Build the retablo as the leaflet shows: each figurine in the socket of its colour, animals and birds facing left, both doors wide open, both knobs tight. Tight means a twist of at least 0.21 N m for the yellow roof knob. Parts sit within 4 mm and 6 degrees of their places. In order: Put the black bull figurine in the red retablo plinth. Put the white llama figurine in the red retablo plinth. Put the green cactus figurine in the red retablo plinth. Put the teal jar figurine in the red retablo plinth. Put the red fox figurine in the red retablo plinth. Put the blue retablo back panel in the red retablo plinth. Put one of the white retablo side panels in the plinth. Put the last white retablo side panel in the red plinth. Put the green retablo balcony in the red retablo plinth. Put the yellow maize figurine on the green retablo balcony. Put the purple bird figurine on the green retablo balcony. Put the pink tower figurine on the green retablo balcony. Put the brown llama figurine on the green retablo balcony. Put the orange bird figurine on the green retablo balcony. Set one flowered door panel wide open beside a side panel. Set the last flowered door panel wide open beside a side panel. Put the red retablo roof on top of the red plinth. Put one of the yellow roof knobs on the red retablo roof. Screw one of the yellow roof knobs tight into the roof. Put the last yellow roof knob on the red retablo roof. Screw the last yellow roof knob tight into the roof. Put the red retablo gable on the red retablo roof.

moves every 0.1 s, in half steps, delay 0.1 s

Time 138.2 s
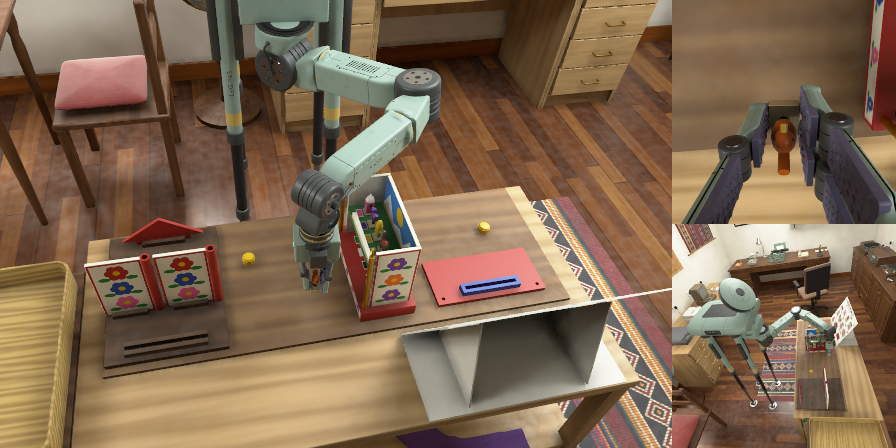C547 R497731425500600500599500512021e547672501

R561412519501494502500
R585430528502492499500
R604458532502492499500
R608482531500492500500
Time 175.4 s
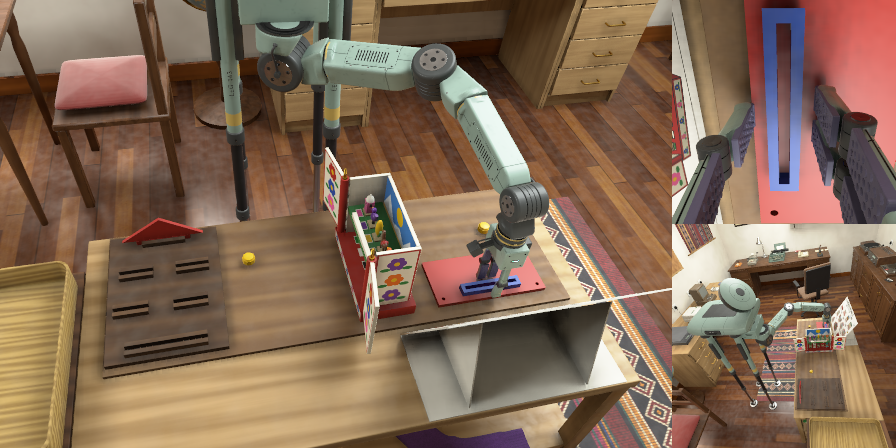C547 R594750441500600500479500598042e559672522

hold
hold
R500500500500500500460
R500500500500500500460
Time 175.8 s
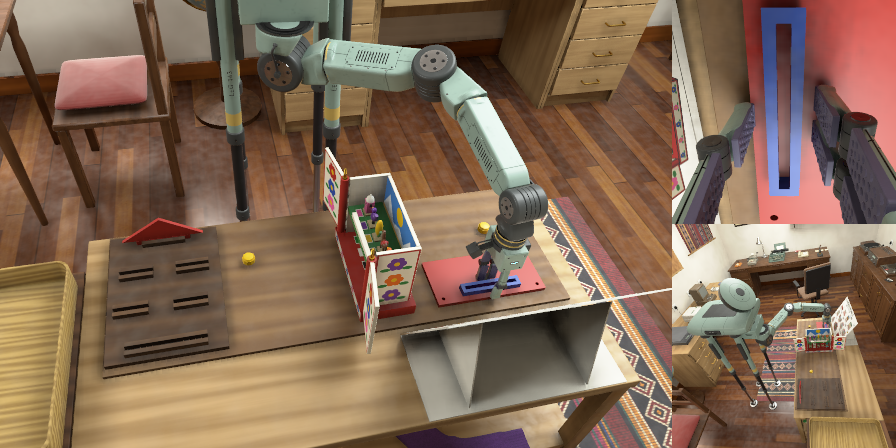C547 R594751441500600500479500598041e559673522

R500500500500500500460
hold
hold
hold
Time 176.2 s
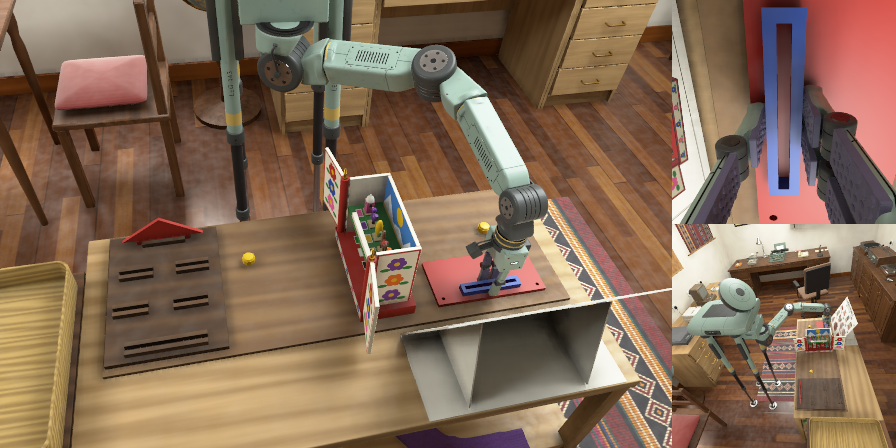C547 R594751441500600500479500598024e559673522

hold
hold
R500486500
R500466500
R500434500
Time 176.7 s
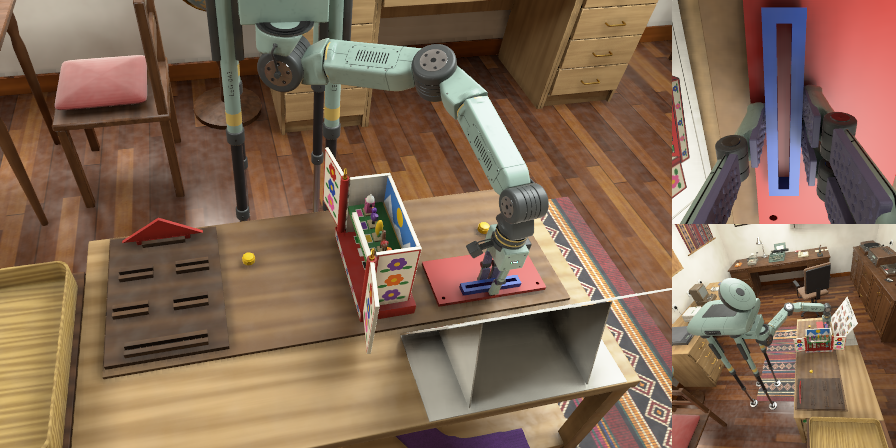C547 R594750441500600500479500598024e559673522

R498410501
R500394500
R500390500
R500392500
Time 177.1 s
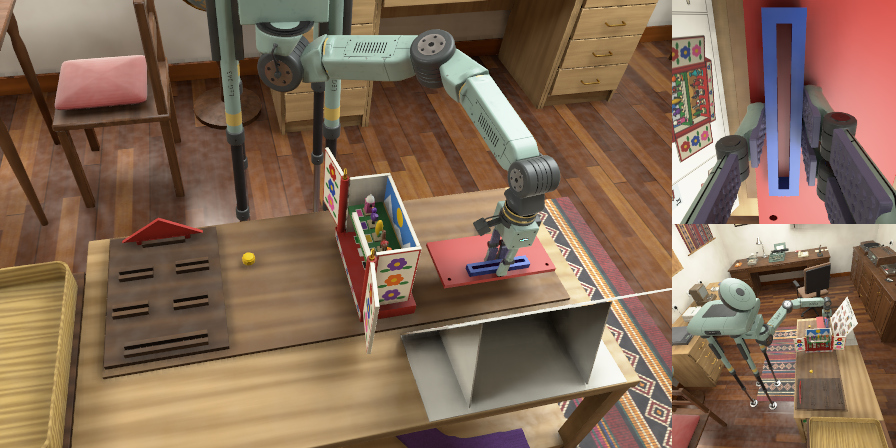C547 R594731441500600500479500598024e557665523

R496392499e478450491
R485388501500508500500
R467392503500520500500e482456504
R439406508502540499500e491466524
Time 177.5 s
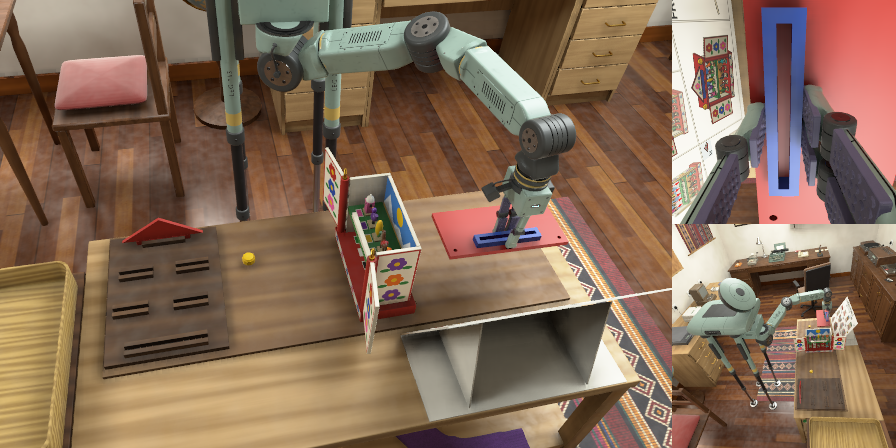C547 R592708441500600500483501599024e553654522

R412422513502558499500e503478539
R389448516503572501500e507484544
R382478519503578501500e514502542
R375494517503584501500e516514535
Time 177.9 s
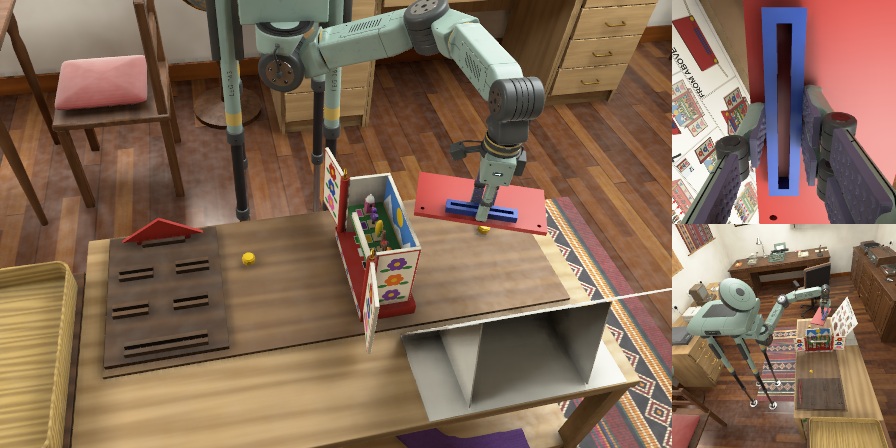C547 R573694443501600500526500597024e553649529

R375500517501584502500e515516525
R373500518501584504500
R375502519503582503500
R379502518503578503500
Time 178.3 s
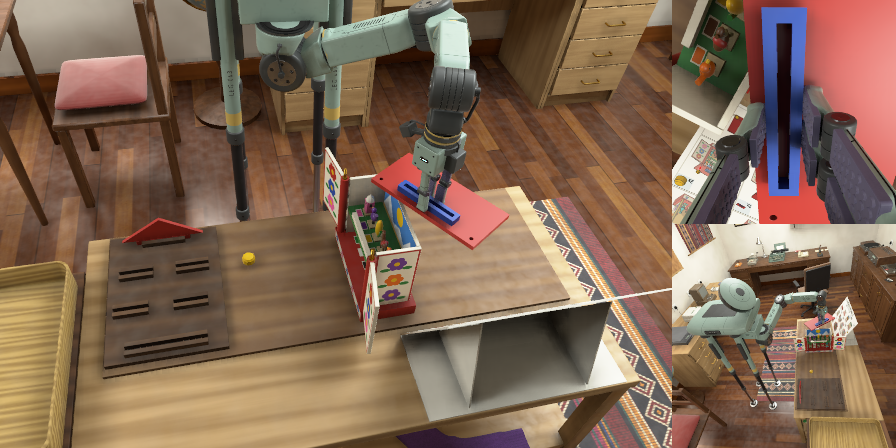C547 R547693447501600499576500565024e556651536

R391502514503572501500
R417502511501554502500
R448502507501534502500
R478500503501516502500
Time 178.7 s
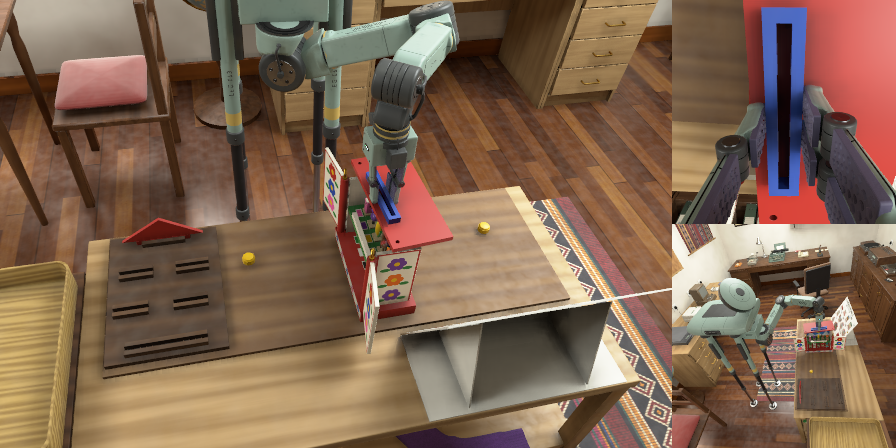C547 R527694450501600500597499526024e556652534

R492500501
hold
hold
R495500497
R490500495
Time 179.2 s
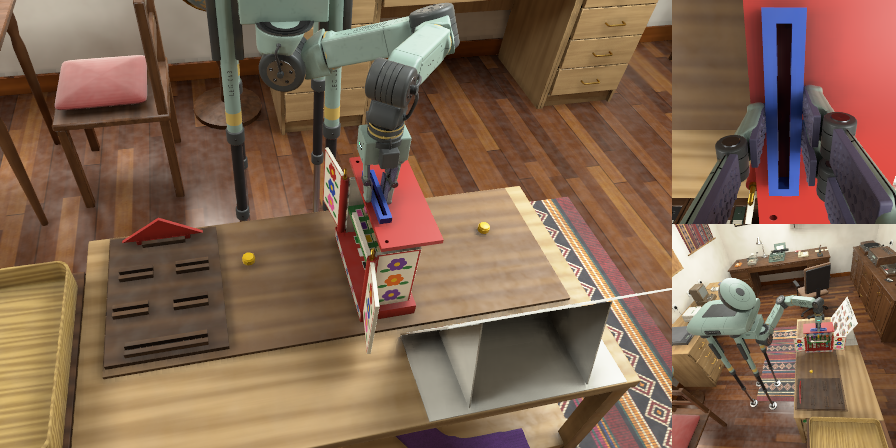C547 R525694450500600500598500521024e556653533

R482500496502500499500
R477500495
R477502495
R481502494
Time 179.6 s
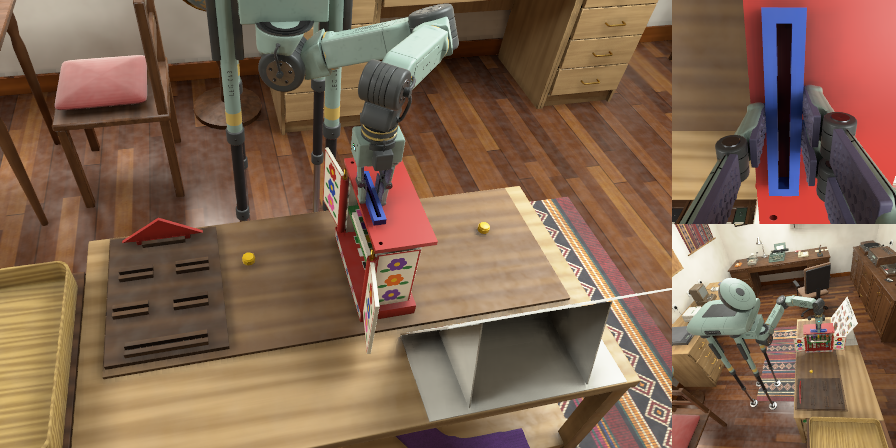C547 R522694449500600501598499521024e555652531

R489500498
hold
hold
hold
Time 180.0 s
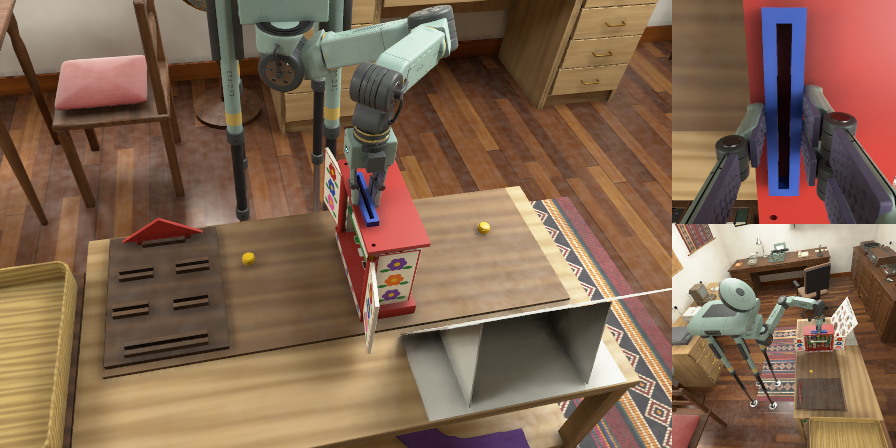C547 R519695449500600501598499522024e555652529

R500500500502500499500
R500504500
R500506500e498496501
R500508500e499498503
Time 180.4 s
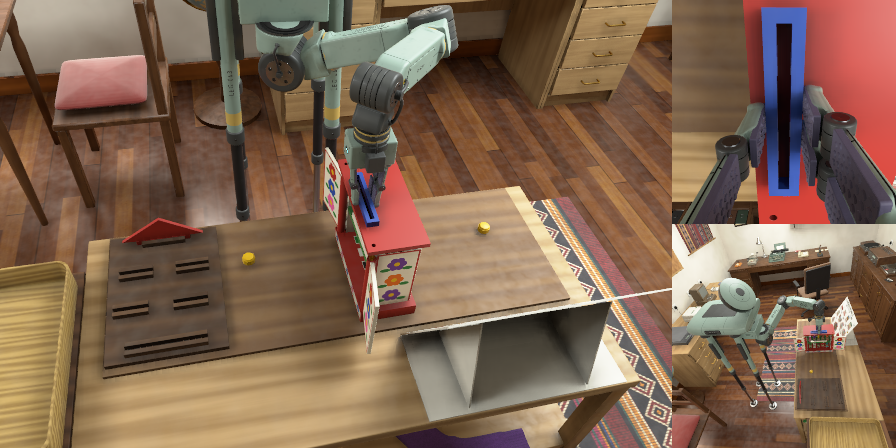C547 R519695449500600501598499521024e555652529

R500508500e501502504
R498508501498500501500e503504503
R498508501
R500508500
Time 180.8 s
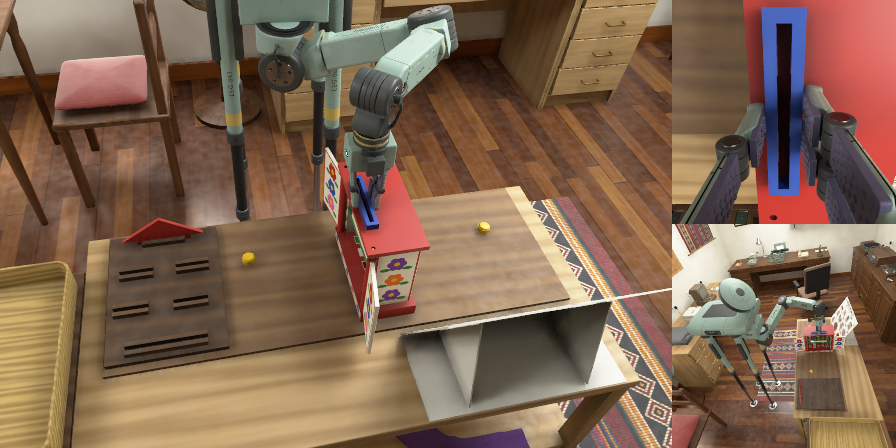C547 R519697449500600501598500522024e555653530

R500510500
R500508500
R500506500
R500508500
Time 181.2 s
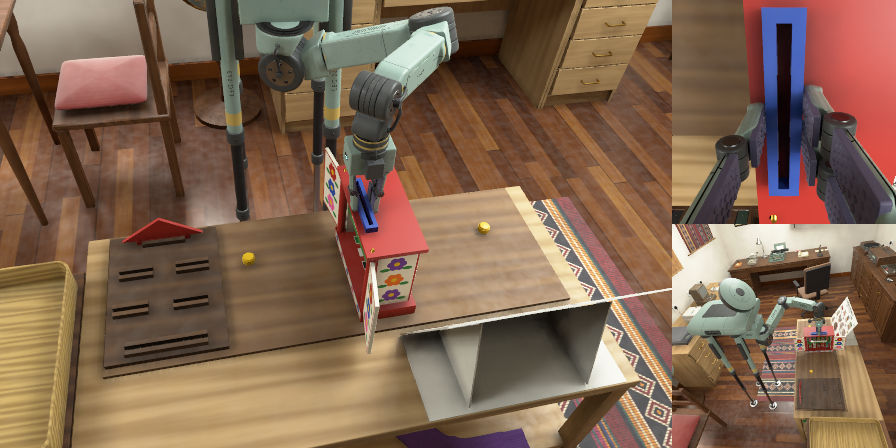C547 R519699449500600501598500522024e555654530

R500510500
R500510500
R500508500
hold
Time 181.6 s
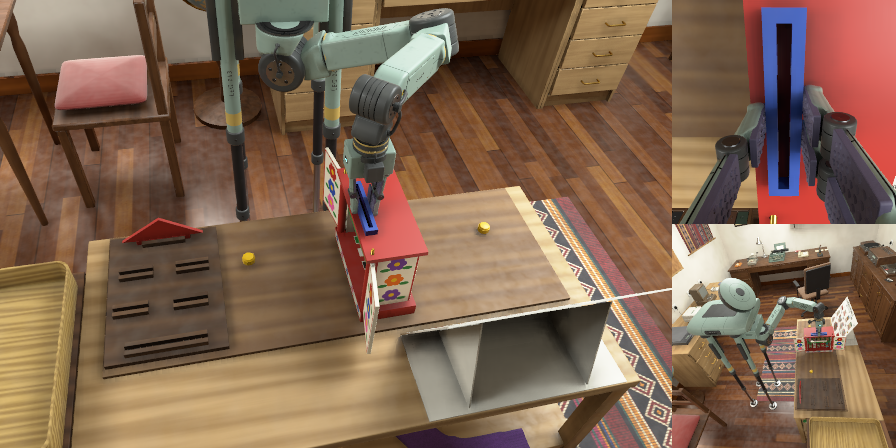C547 R519701449500600500598500522024e556655530

R501502502500500500500
hold
R500500500
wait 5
R500500500500500500514
R500500500500500500512
hold
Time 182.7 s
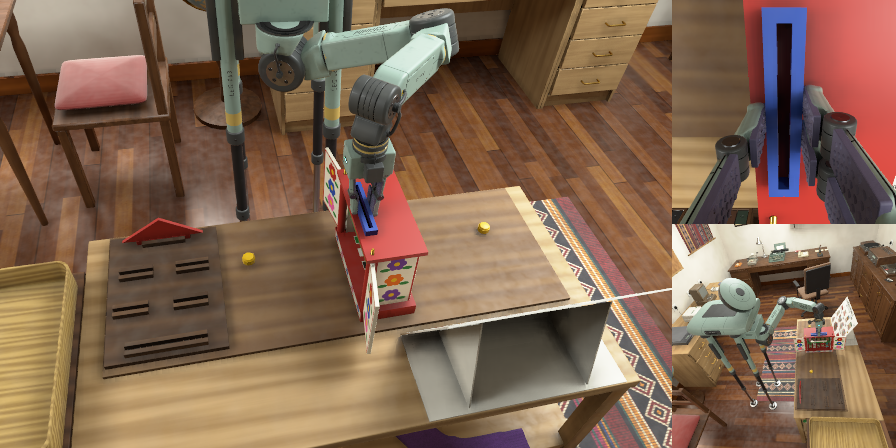C547 R519701449500600500598500522025e556655530

hold
hold
R500490500
R500476500
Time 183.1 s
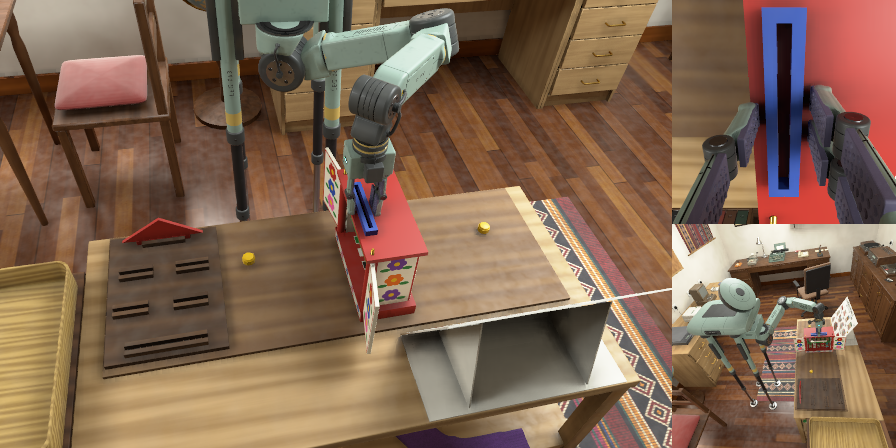C547 R519701449500600500598500522036e556654530

R508466504500492500500
R520466510500478500500
R546474523500456500500
R570488533500432500500
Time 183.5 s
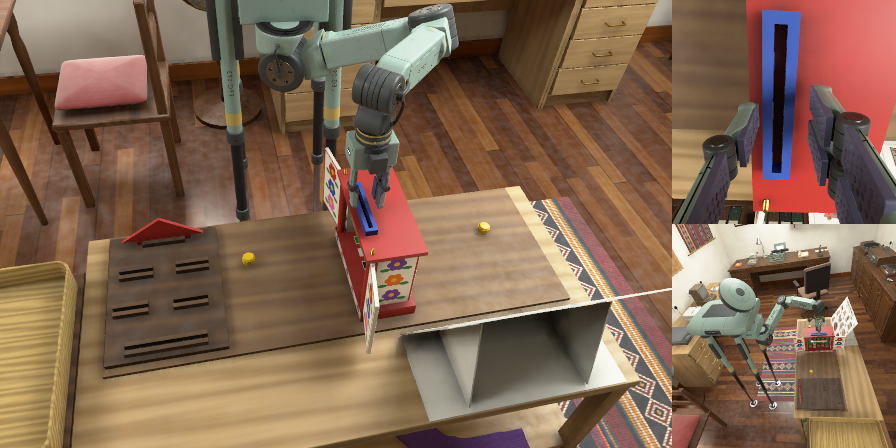C547 R521695450500600500596500528036e555652531

R587498540500416500500
R595500544500408500508e513508563
R600500546500404500500e512512561
R600500546500404500500e513522552
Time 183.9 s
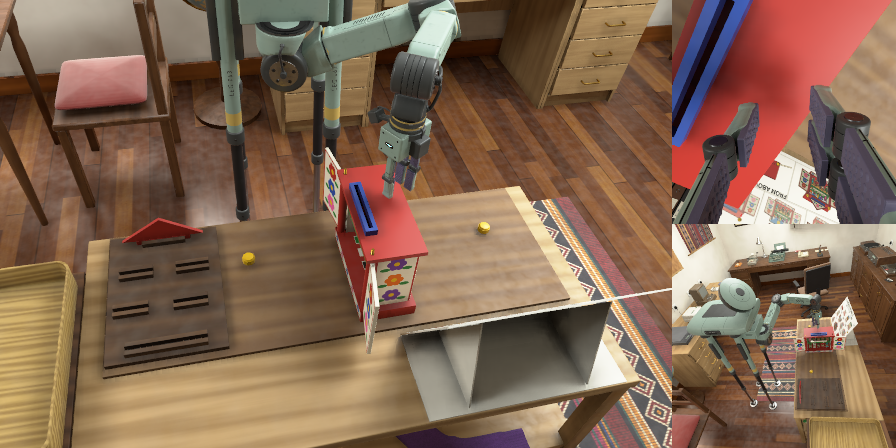C547 R538694457500600500566500575037e557650544

R601512548502402499500e511520551
R600530546502402499500
R598554545502406499500
R596576546499408498500
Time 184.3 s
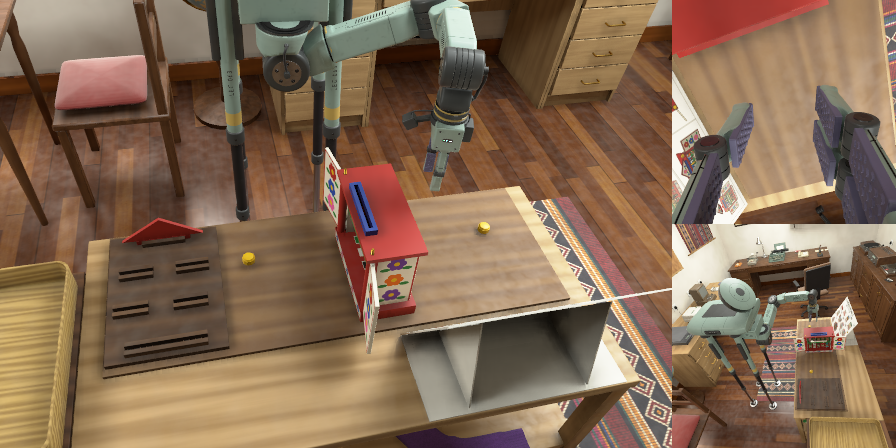C547 R562698468499600501492499600044e559655558

R591590543499410498500
R593596543499410498500
R590594541499412498500
R588596542499414498500
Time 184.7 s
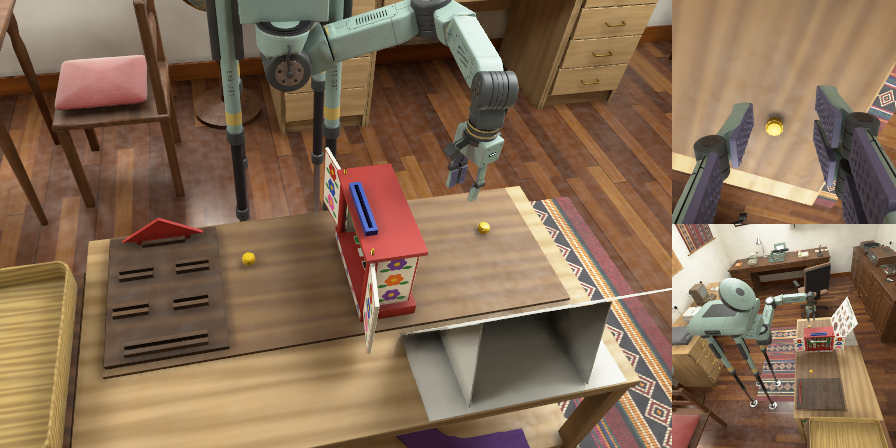C547 R578714476499600500440499580044e560660564

R580596538499422498500
R568598534499432498500
R545580521499456498500
R522554509500478500500
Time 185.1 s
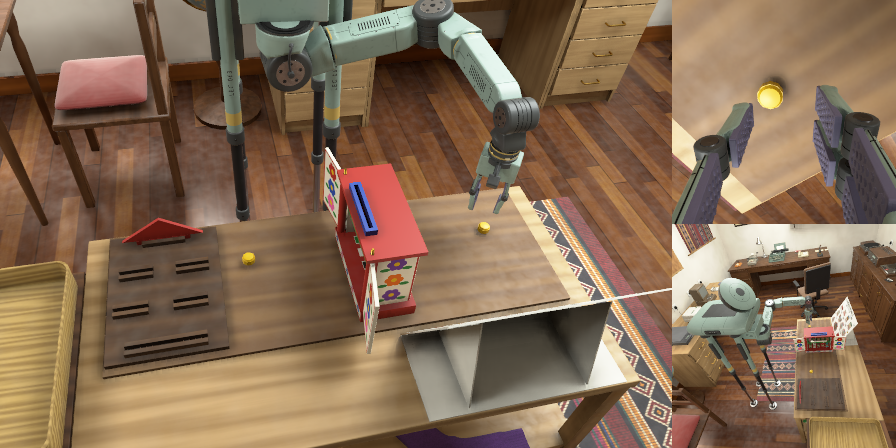C547 R595734484499600500406499534044e562668568

R509530501
R502510499499498498500
hold
hold
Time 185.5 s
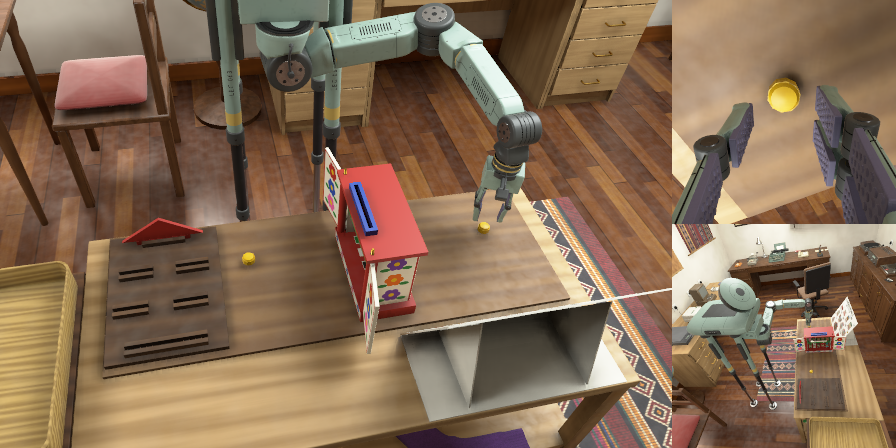C547 R598742486499600500403499524044e563672568

R500502500500498500500
R499510498502484499500
R499516498502470499500
R499520498502476499500
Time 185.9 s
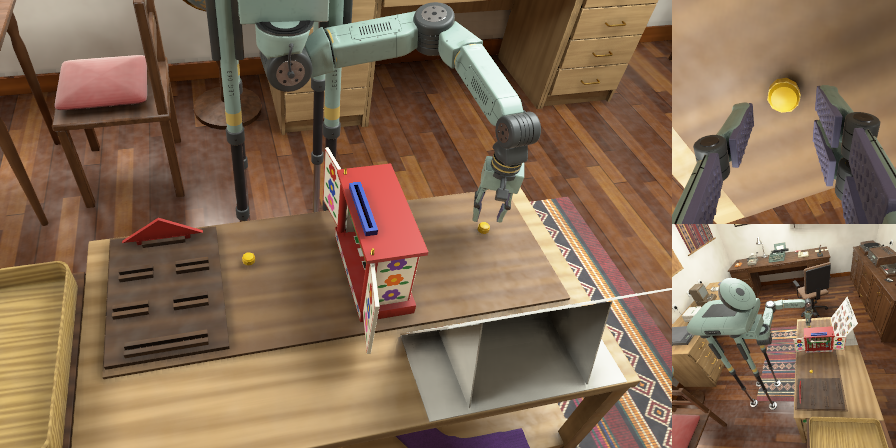C547 R598743486500600500402500519044e563672568

R500522500500490500500
R500528500
R500534500
R500530500
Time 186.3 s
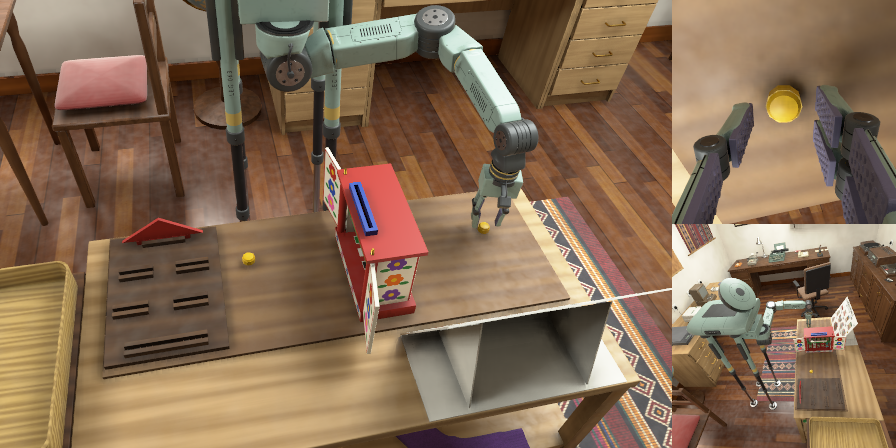C547 R598748486500600501400500509044e563674567

R500522500
R500512500
R500510500500500500460
R500506500500500500460
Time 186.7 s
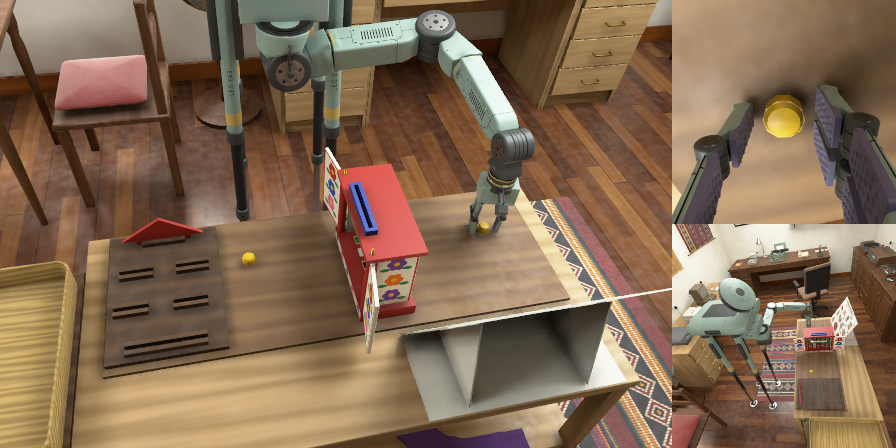C547 R598753486500600501400500509044e564676567

R500502500500500500460
R500500500500500500460
hold
hold
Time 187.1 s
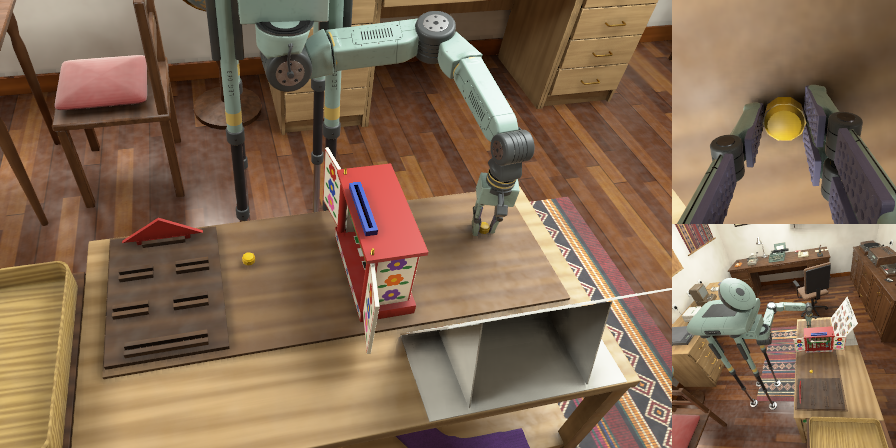C547 R598753486500600501400500509027e564676567

hold
hold
R500484500
R498464501
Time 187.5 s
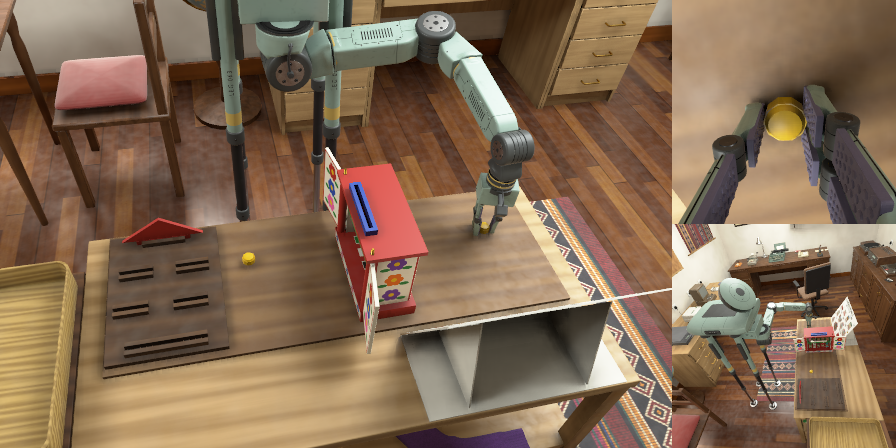C547 R598753486500600501400500509027e564676567

R494436500500496500500
R485414499500488500500
R460396494500470500500
R432396491500452500500
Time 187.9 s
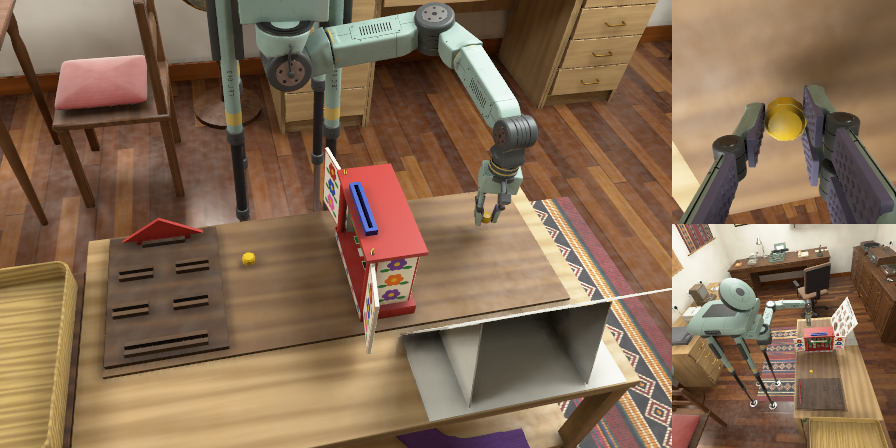C547 R597741485500600501400500505026e562670568

R409398486500438500500e479434511
R398406486501430502500e484460510
R391406484501426502500e491478505
R394410487501426502500e495486497
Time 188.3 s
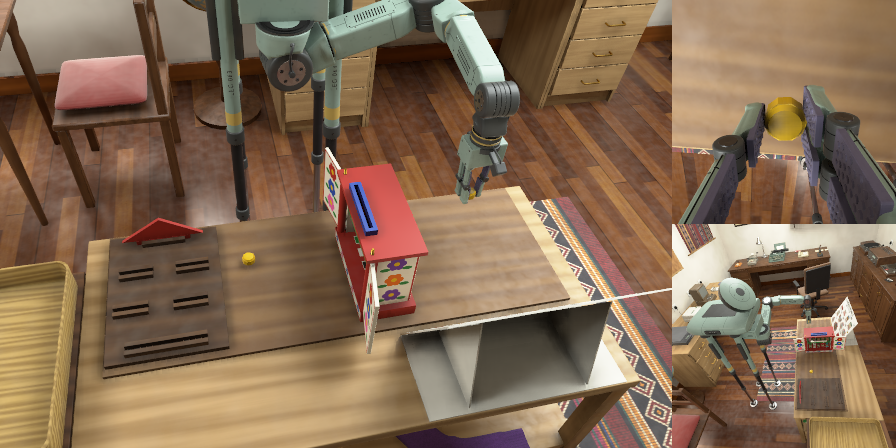C547 R580720483501600500407501464026e558657571

R394410485499424503500e491474492
R392412486499424503500e492476484
R385422484501420502500e499484473
R376438483501414502500e504492461
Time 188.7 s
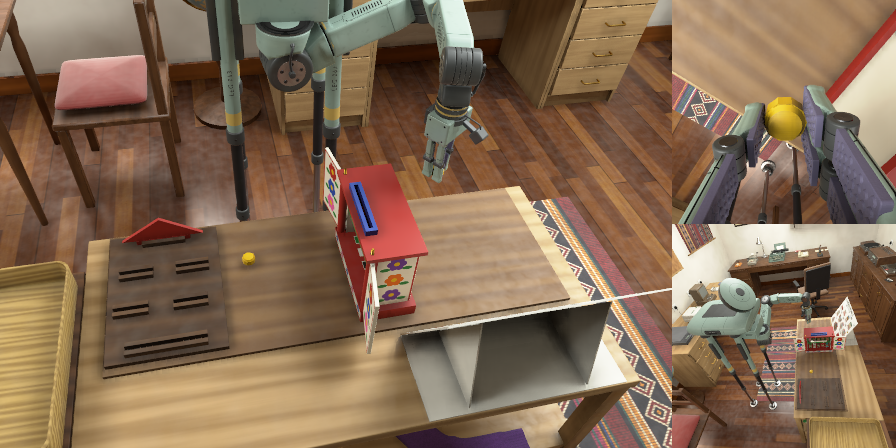C547 R558701480501600500438500422026e557653570

R376464483501414502500e504494456
R377486485501414502500e505496452
R376498483499412503500e509508438
R380502482499414503500e506508430
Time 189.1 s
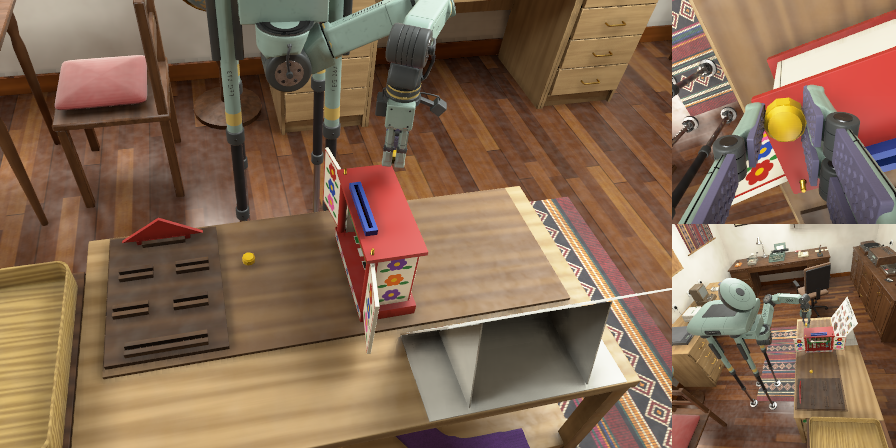C547 R532692477501600500495500400026e557650562

R396504485501426502500e498496437
R418504490501444502500e496492451
R451514493499466503500e499500471
R475522496499482503500e502506487
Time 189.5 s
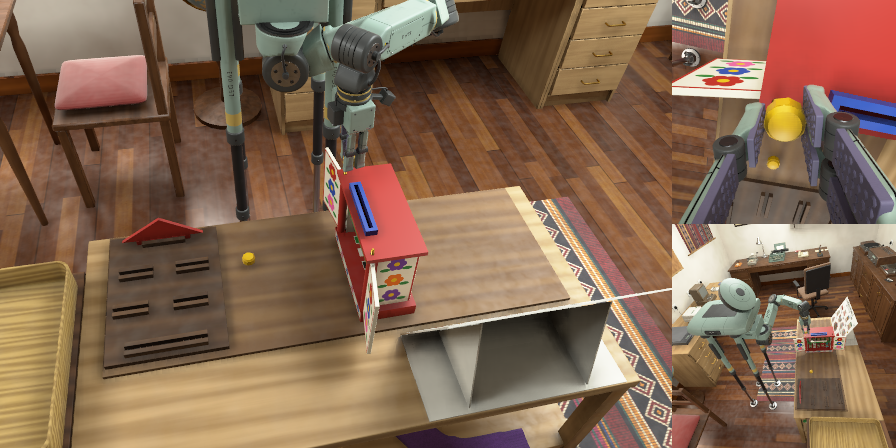C547 R511693474501600500545500411026e557650549

R493518498
hold
hold
hold
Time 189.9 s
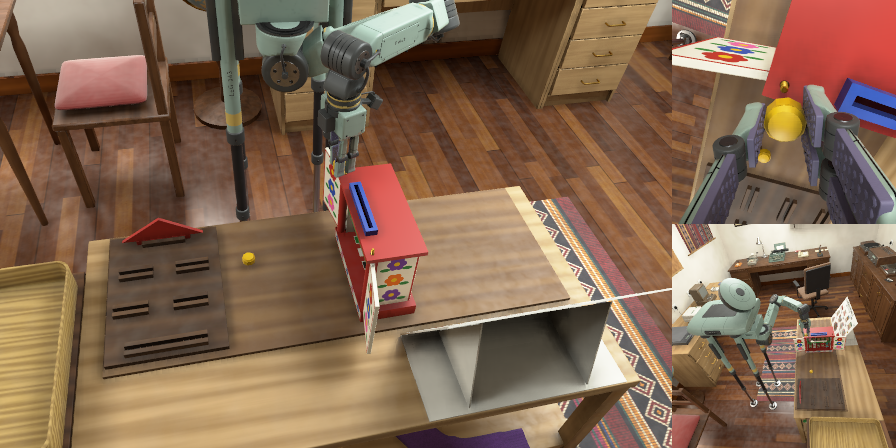C547 R507696474500600500552500415026e557651548

R508502506
R516502511499502503500
R518504511
R513504508
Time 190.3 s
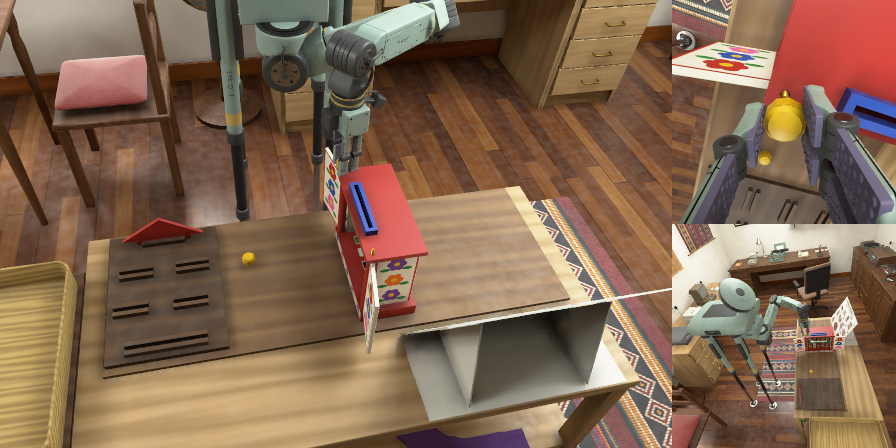C547 R510696475499600499552500414026e558652550

R508504504
hold
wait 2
R498502501
R498506501
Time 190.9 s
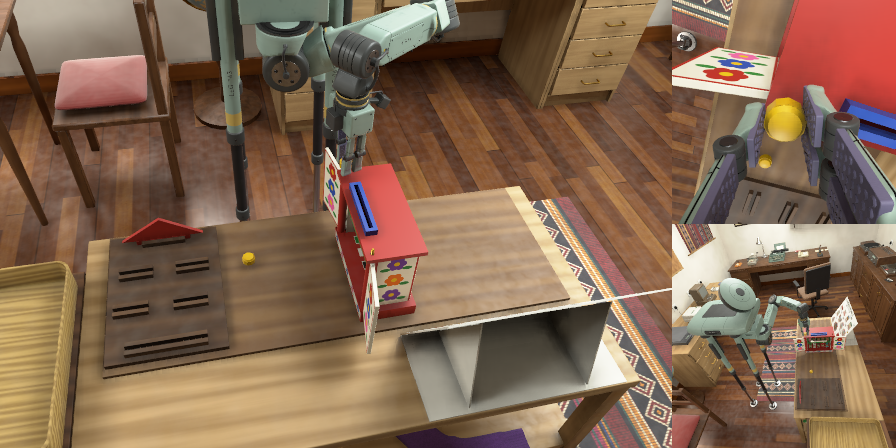C547 R511697476499600499551500414026e558653552

R500510500502500499500
R500510500
R500510500
R500510500
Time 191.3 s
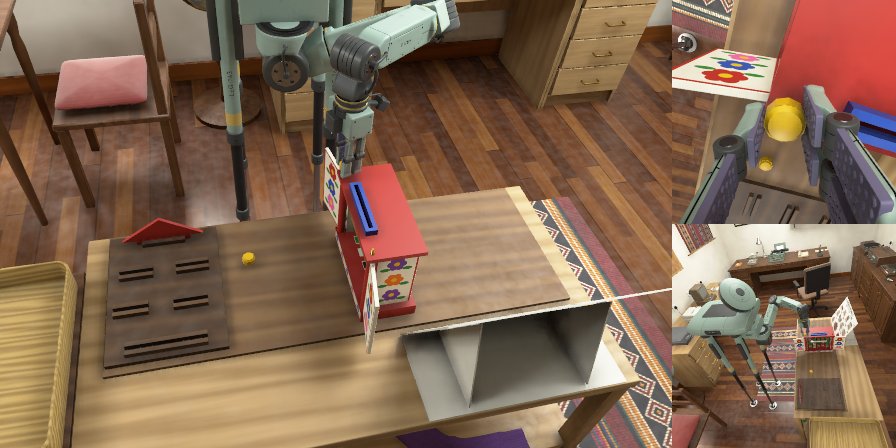C547 R511698476499600500551501414026e558653551

R500508500
hold
R500502500
hold
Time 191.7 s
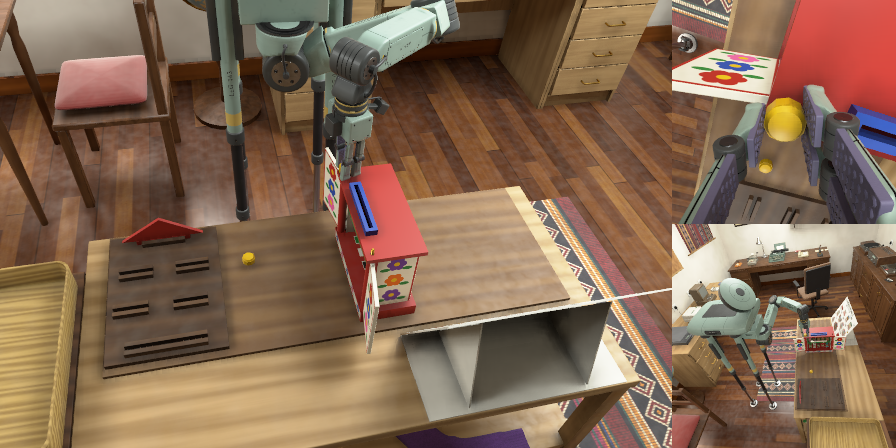C547 R511700476499600500551501414026e559654551

hold
R499500498499546498500
R499500498499594498500
R499500498499618498500e513534481
R499500498500618500500e504510494
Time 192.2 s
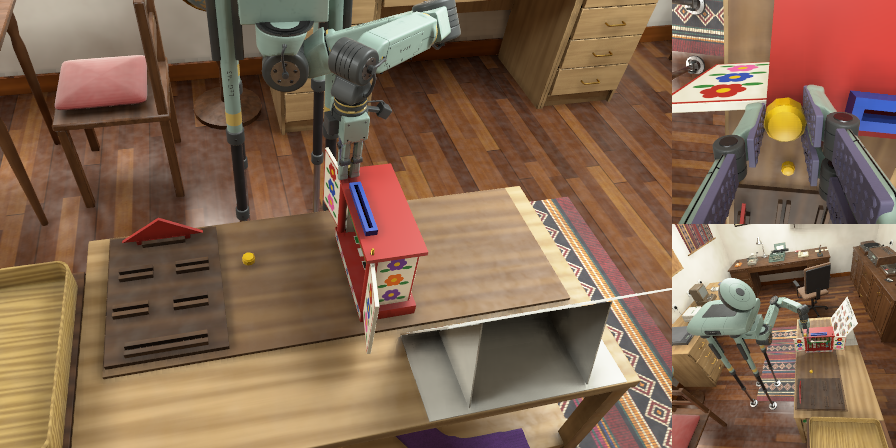C547 R511700476500600501522501402026e560658549

R499500498500616500500e502504499
R499500498500618500500e500500500
R497500499500620500500e500500500
R497500499501618502500e501504497
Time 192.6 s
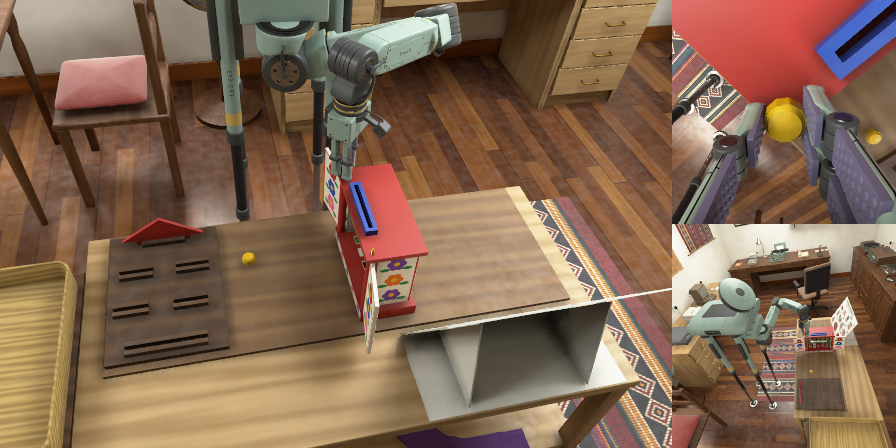C547 R511700476501600500442501419026e561660548

R497500499501618502500e500500500
R497500499500616500500e499494503
R497500499500618500500e500500500
R497502499501620502500e500500500
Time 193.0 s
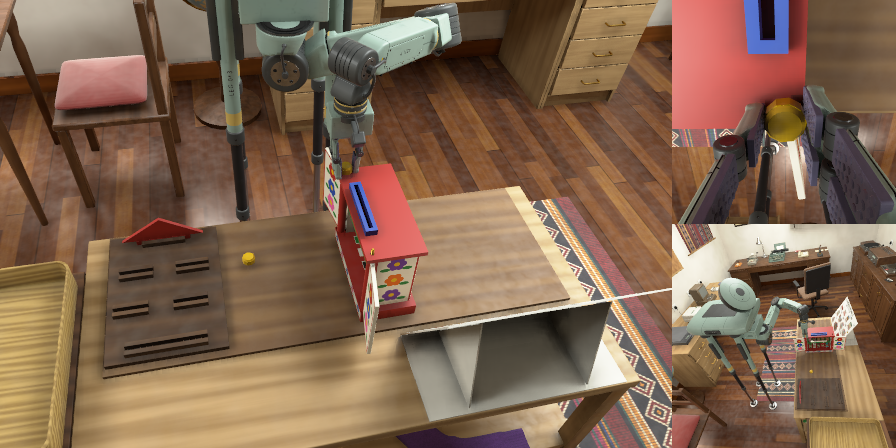C547 R511700476501600500401501490026e561659548

R498500501501616502500e500502500
R498502501500620500500e501506497
R498502501500620500500e499502498
R498502501502618499500e498492501
